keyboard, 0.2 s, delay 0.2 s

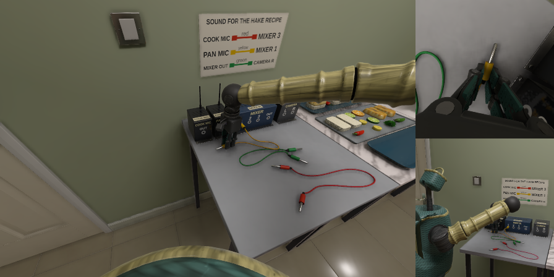R 96 482 534, 1 100 -1, -50 1 87, 14. Camera 504, 0 65 76, 100 0 0

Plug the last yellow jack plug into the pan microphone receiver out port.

> d2 r11 s2 e12 x14
